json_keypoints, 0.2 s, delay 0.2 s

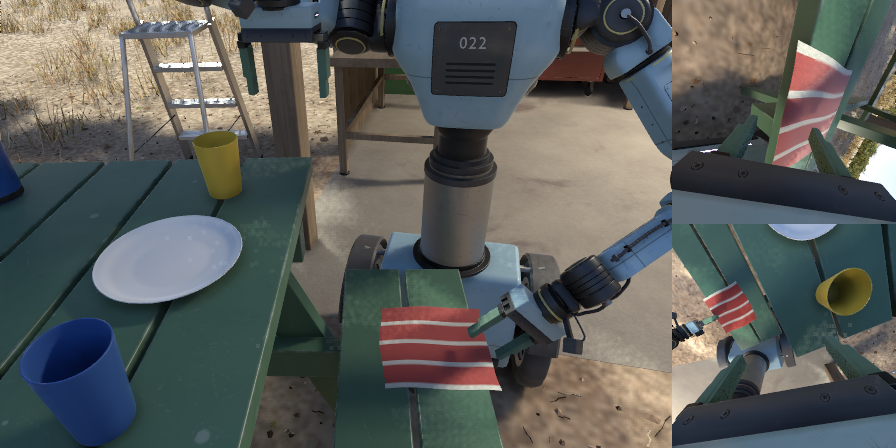R 319 -276 896, 0 0 -100, 0 -100 0, 110. L 354 87 439, 14 -69 -71, 14 -70 70, 72. Camera 1002 6 1114, -80 -25 -55, -27 96 -5
{"right": {"points": [318.6, -275.6, 1015.6, 318.7, -210.7, 895.6, 318.8, -340.7, 895.7]}, "left": {"points": [336.7, 170.3, 523.9, 360.3, 55.5, 471.1, 347.6, 119.4, 406.4]}}

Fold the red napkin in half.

{"right": {"points": [318.7, -275.6, 1015.6, 318.8, -210.6, 895.6, 318.9, -340.6, 895.6]}, "left": {"points": [339.6, 153.8, 519.8, 362.9, 40.2, 465.9, 350.8, 101.8, 403.5]}}
